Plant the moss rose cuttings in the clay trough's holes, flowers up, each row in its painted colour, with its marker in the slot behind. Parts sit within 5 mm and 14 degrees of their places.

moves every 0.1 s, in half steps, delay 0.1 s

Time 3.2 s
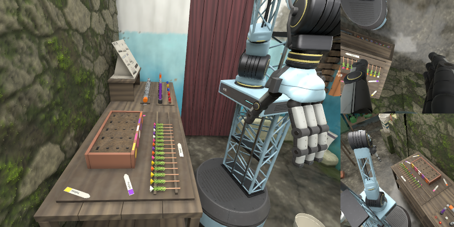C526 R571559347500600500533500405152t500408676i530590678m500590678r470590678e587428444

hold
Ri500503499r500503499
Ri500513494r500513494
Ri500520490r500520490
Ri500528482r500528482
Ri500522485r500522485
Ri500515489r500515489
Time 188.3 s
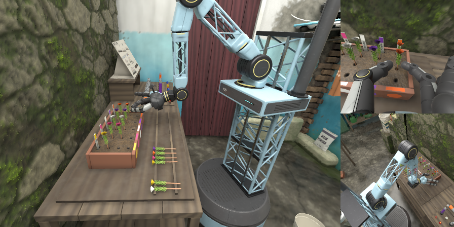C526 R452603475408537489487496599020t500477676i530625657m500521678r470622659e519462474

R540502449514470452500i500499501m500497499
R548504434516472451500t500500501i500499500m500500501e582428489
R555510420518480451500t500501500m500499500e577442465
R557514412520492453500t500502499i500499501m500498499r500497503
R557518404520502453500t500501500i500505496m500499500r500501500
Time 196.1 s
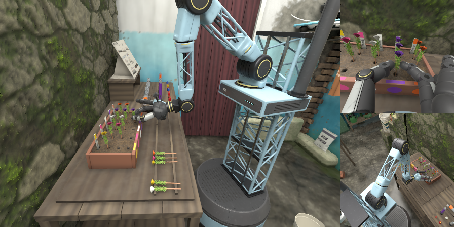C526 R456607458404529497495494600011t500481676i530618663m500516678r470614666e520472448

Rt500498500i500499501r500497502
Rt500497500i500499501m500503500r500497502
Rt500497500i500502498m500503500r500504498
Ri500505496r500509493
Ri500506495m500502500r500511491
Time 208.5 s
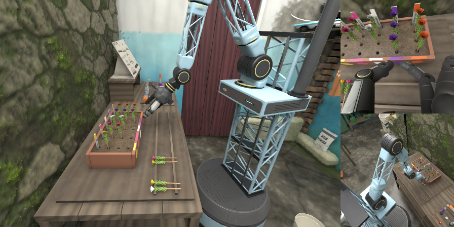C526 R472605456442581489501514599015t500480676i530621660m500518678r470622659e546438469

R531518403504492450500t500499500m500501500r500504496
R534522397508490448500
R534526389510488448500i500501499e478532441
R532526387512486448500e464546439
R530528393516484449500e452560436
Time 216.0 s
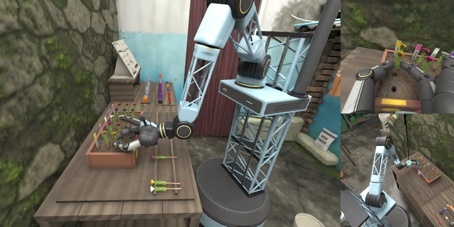C526 R449607400404528499495485599012t500481676i530618663m500517678r470617663e544476410

Rt500498500i500499501m500502500
Rt500497500m500503500
Rm500503500
Ri500504497m500503500r500503497
Rt500498500i500505495r500505496
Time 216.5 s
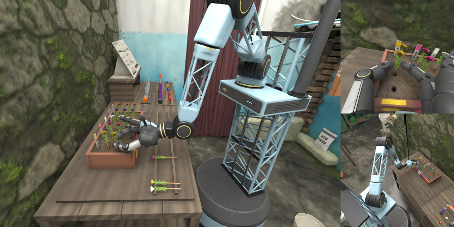C526 R449607400404528499495485599018t500478676i530617663m500519678r470618663e544476410

R504500500i500506495r500506495
R512496500
R524490503500500498500
R538476503496498492500i500504496
R546468506491494484500i500502498r500501499e531434535
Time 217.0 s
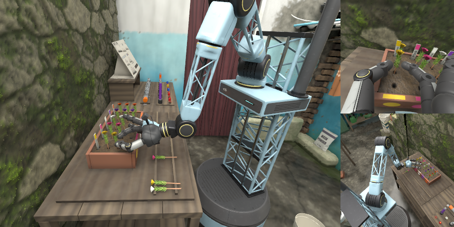C526 R454605400405531498494486599021t500477676i530623659m500521678r470624658e547472412

R542470505481486469500i500502498e540414549
R540482505476482453500t500501500m500498500e531404575
R542494507478484443500t500502499i500502498m500497499r500501499e510406604
R548504510484486439500t500501500i500503497m500499500r500502498e500420614
R554516508492488438500t500501500i500502498m500498500r500501498e499438602
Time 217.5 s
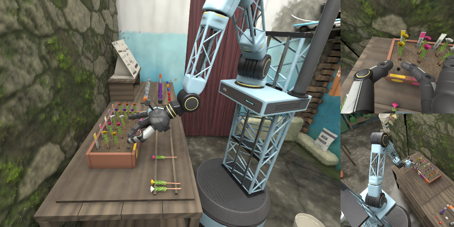C526 R466602401425563479481509598018t500478675i530621660m500519678r470623659e552450432

R560524506498490436500t500501500i500501499m500498500r500499500e491456586
R560532504504494436500t500500501i500503497m500500501r500502498
R560538502512496438500t500501500m500498500
R558542498516498443500i500505496m500501500r500505496
R552544496520500443500t500501500r500505496
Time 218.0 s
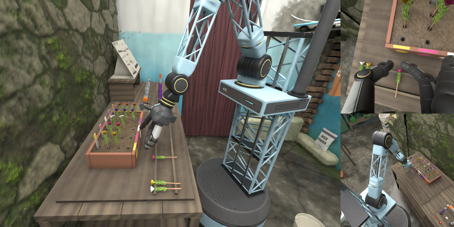C526 R483611401468593481484514598016t500478676i530621660m500518678r470620661e551445442

R544544500522502445500m500501500r500505496
R534540497524502445500e463554457
R526534497522502449500e443560476
R512526500519502457500r500501499e443558484
R506518500515502466500
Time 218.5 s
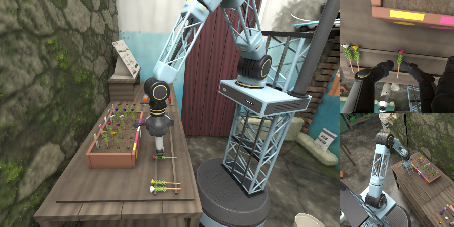C526 R492621402512599500490501599016t500479676i530625657m500519678r470625657e542457433

hold
R500504500502500492500
hold
hold
hold
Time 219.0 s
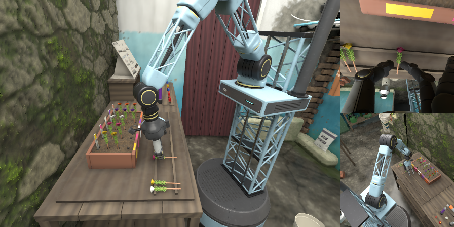C526 R492622402521598504490498599016t500479676i530625657m500519678r470625657e538461432

hold
R502508506500490502500
R502518510500482502500
R504524508500484500500
R500526504
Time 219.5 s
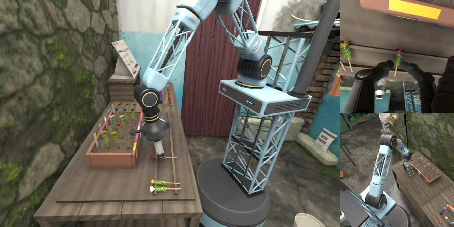C526 R493625403520598506481498598016t500479676i530625657m500519678r470625657e537463431

R500522500
R500516500
hold
hold
hold
Rt500503500m500496500
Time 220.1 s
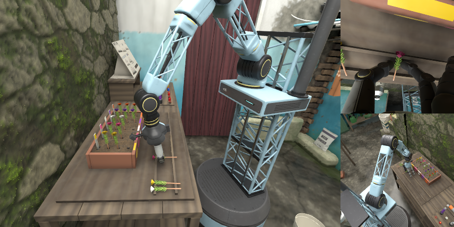C526 R493629403520598506481498598016t500479676i530625657m500519678r470625657e535465431

Rt500505500m500495500
Rt500501500m500499500
Rt500502500i500497502m500497499r500497503
Ri500496504r500495504
Rt500503499i500494505m500496498
Ri500494505m500497499
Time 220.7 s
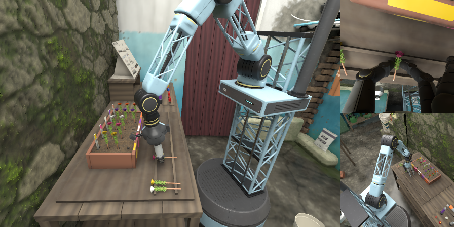C526 R493629403520598505481498598011t500481676i530623659m500516678r470623659e535465431

Ri500496503r500496503
Ri500497503r500496503
R500496500500500502500
R500484500498500504500i500498501
R498470504493500516500i500501499r500499501
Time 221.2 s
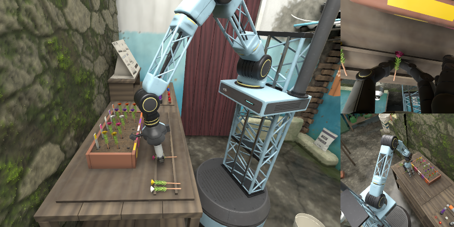C526 R493628403519598505481498598010t500482676i530617663m500515678r470617663e536465431

R492460510485502532500
R479450515478502545500i500499500
R465442523476502553500
R455436526476504555500
R447430530478504557500
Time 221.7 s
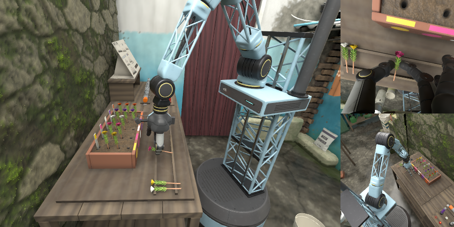C526 R486616406485598489481508598010t500482676i530615664m500515678r470616664e549446443

R439428534480504557500
R435430536482506559500
R433436534486508560500e520488501
R439446528492510560500e515508461
R443458524498514560500e504526436
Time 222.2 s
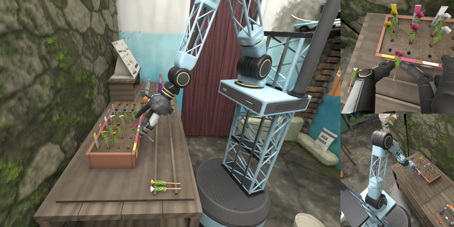C526 R471599414442578477480513597010t500482676i530615664m500515678r470616664e554439450

R453474522504516560500
R461490517510518558500
R476504509514518553500
R486512504515516543500
R494514502511512530500
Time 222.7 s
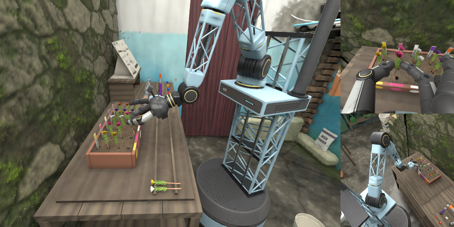C526 R459592419408538491489498599010t500482676i530615664m500515678r470616664e551456425

R496508502505508516500
R498504500
hold
hold
hold
